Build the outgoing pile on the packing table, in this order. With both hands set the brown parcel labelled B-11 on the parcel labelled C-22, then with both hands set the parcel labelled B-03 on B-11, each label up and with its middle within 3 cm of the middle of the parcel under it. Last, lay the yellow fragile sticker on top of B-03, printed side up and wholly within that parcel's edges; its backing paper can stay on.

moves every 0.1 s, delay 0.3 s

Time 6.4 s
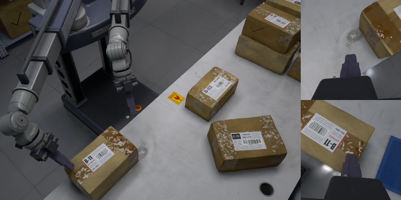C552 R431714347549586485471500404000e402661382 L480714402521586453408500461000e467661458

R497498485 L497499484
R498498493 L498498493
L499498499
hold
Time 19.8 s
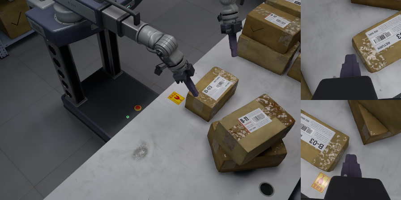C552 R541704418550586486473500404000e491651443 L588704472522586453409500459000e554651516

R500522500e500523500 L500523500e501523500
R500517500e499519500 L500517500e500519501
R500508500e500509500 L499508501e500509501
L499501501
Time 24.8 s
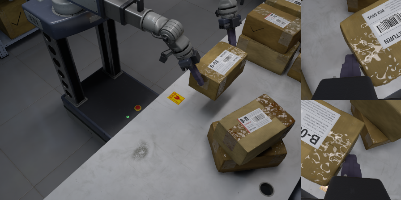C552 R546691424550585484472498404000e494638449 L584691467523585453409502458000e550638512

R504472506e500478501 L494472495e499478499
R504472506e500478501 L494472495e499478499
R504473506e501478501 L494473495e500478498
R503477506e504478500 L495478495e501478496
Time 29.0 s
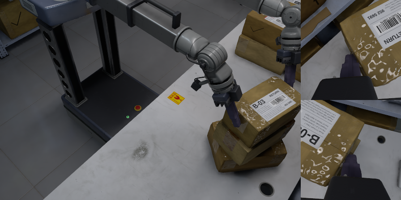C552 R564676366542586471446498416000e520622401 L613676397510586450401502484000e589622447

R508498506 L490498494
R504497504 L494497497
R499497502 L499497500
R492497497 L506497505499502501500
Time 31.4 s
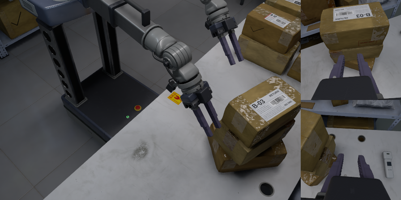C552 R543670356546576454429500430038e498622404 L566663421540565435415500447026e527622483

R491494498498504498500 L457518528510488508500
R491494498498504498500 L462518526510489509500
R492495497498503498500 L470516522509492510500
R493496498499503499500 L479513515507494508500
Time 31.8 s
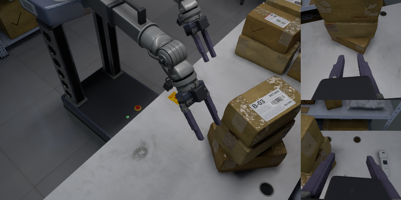C552 R539668355545573449425500434074e495622406 L546670433544576452426500433026e508622486

R495497499499502499500 L486509510506496506500
R497497500499501500500 L493504505503498504500
L498501502
hold
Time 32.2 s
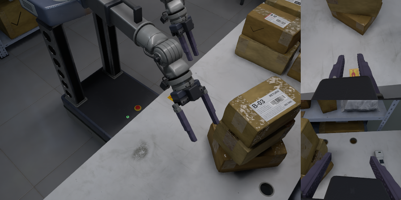C552 R537667354544571446422500437080e493622407 L537676440539585465433500426026e503622486

hold
hold
hold
R500500501 L500500501
R500503501 L500503501
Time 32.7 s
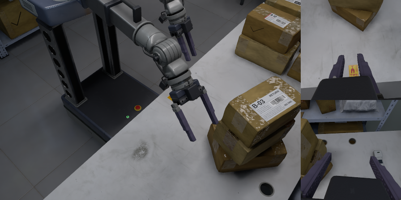C552 R536667354544571445422500437080e493622408 L536676441538586466434500425026e503622485

R500507500e500509500 L500508501e500509500
R500512500e500514500 L500513500e500514499
R500517500e500518500 L500517500e500518499
R500521501e501520500 L500521500e500520499
R500524501e501522499 L500525501e501522498
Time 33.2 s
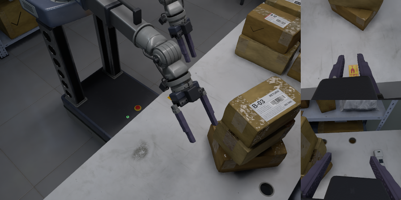C552 R536670354544571445422500437080e493626408 L536680441537586466434500425026e503626485

R500528501e502522497 L500528501e503522497
R500527500e502522498 L500527501e502522497
R500524500e501522499 L500525501e501522499
R500524501e500522500 L500526501e501522499
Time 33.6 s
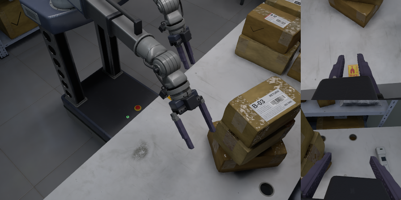C552 R536679354544571445422500437080e493633408 L536689441537587467434500425026e503633485

R500524501e500522500 L500525501e501522499
R500524501e500522500 L500525500e500522499
R500523501e500522500 L500525500e500522499
R500523501e500522500 L500525501e500522499
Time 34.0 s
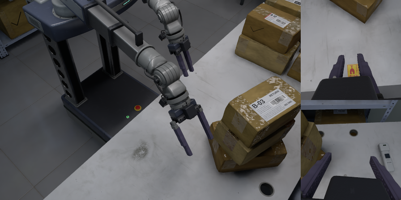C552 R536691354543572446422500437080e493645407 L536700441536587467434500425026e503645485

R500524501e500522500 L500525501e500522500
R500524500e500522499 L500525501e500522499
R500525500e501522499 L500527500e501522498
R500525501e501522499 L500526500e501522498
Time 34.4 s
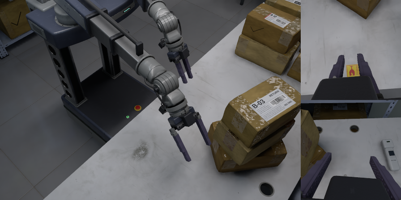C552 R536700354543572446422500437080e493655407 L536710441536587467434500425026e503655485

R500524501e500522500 L500525501e500522499
R500524501e500522500 L500526501e500522500
R500524500e500522499 L500526501e501522499
R500524500e500522499 L500525500e500522499
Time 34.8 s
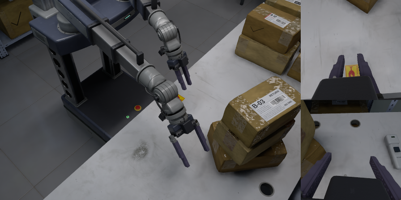C552 R536711354543572446422500437080e493665407 L536720441536587467434500425026e503665485

R500524501e500522500 L500526501e500522499
R500524501e500522500 L500525501e500522499
R500524501e500522500 L500525501e500522499
R500523500e499522500 L500524500e499522500
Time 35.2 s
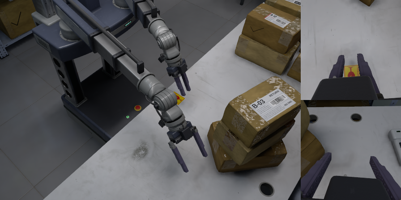C552 R536721354543572446422500437080e493675407 L536730441536587467434500425026e503675484

R500519500e498522502 L500521500e498522501
R499514500e498518502 L500515500e498518502
R499509501e499511501 L500509501e499511501
Re500504501 L500503501e500504500
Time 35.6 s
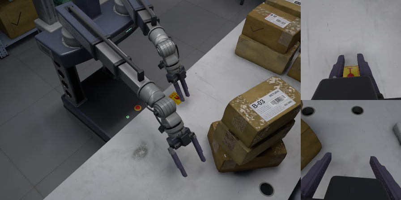C552 R536729353544572446422500437080e493683407 L536739441537587467434500425026e503683485

hold
hold
L499503500503500503500
L499507500505500505500
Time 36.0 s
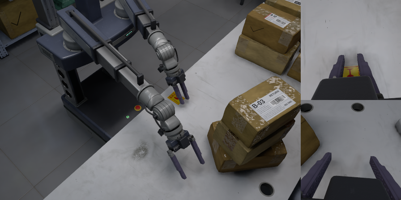C552 R536733354544571445422500437080e493688408 L536742441538586466434500425026e503688485

L500508500506500507500
L499508500506500507500
L500506500505500506500
L500504500503500504500
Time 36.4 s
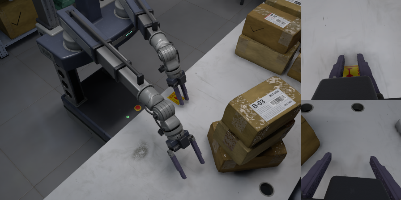C552 R536733354544571445422500437080e493688408 L535745441532590472434500425026e506688482

L500502501502500503500
L500499500500500500500
hold
hold
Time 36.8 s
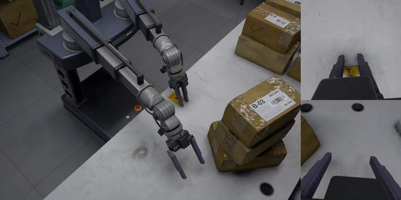C552 R536733354544571445422500437080e493688408 L535747441527593476434500425026e508688479

hold
hold
L500500500500500501500
L500500500501500501500
L500501500501500501500
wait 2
L500500500500500500500
L500499500499500499500
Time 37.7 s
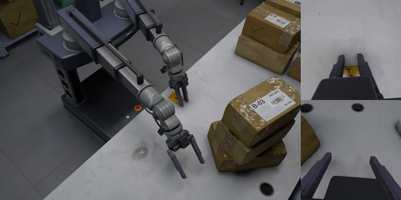C552 R536732354544571445422500437080e493688408 L535747441527593476434500425026e509688478

hold
hold
hold
L497499503
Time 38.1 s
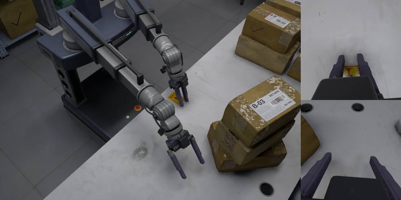C552 R536733354544571445422500437080e493688408 L535747441528593476434500425026e508688479

L494499506
L490499509
L488499511
L488499511
L489499511
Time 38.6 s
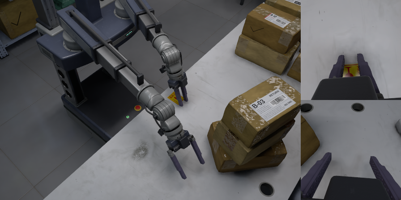C552 R536733354544571445422500437080e493688408 L534747442528593475434500425026e506688481

L489499511
L488499511
L489499509
L491499508
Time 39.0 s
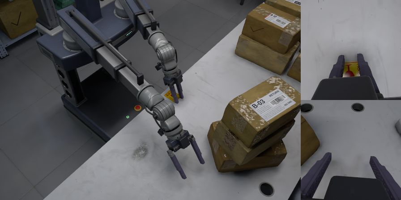C552 R536733354544571445422500437080e493688408 L529747447528593476434500425026e502688486

L493499507
L495499505500500500537
L497497502498500498500
L499494501496500496500
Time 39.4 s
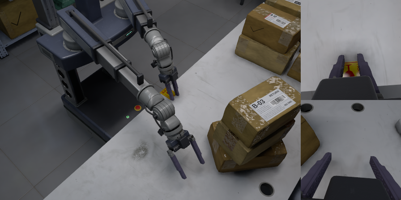C552 R536733354544571445422500437080e493688408 L525746450528593475434500425026e499688489

L497495503498500496500
L492497507501500496500
L487497511502500495500
L482496515503501494500
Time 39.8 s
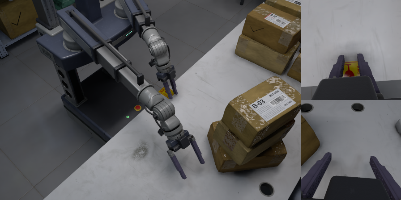C552 R536733354544571445422500437080e493688408 L523745452531591473434500425035e495688493

L480496517504500494500
L481497516505500495500
L485497513504500496500
L489498509503500497500
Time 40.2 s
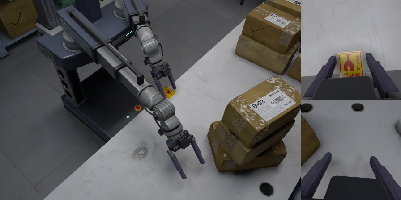C552 R536733354544571445422500437080e493688408 L517744457538589476433508426063e485688497

L494498505
hold
hold
hold
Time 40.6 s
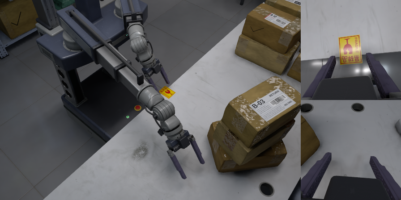C552 R536733354544571445422500437080e493688408 L511743461543588480434515426063e480688498

L500503501504499503500
L500507502508498506500
L501509501509498508500
L500508502508498509500
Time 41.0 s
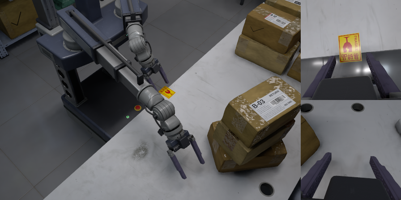C552 R536733354544571445422500437080e493688408 L511744462542589483435517426063e480688497

L500507502507498509500
L500506502506498509500
L500503501503499506500
hold
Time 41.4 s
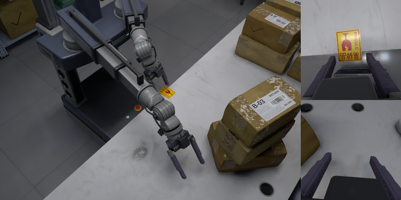C552 R536733354544571445422500437080e493688408 L511748462531595495435518426063e486688490

hold
L500499500500500500492
hold
hold
hold
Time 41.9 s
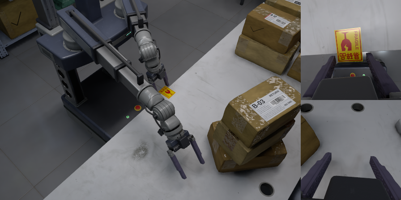C552 R536733354544571445422500437080e493688408 L511749463526597498435516426063e488688488

L500499501500500500496
hold
hold
L500499500
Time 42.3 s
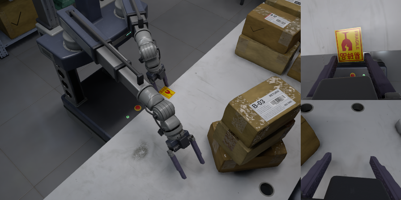C552 R536733354544571445422500437080e493688408 L511749462526597498435516426051e488688488

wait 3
R500498501
R500495501e500497500 L500496501e500497500
R500491500e500492500 L500492501e500492500
R500487500e500488499 L500487500e500488500
R500484501e500485500 L500484500e500485500
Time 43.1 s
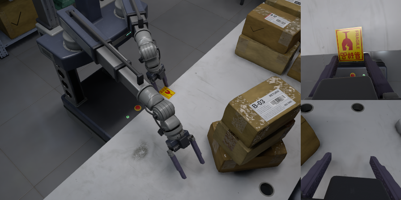C552 R536732354544571445422500437080e493688408 L511748462526597498435516426051e488688488

R500480501e500481500 L500481500e500481500
R500477501e500480501 L500478501e500480501
R500474500e499478501 L500474501e499478501
R500470500e498478502 L500471501e497478501
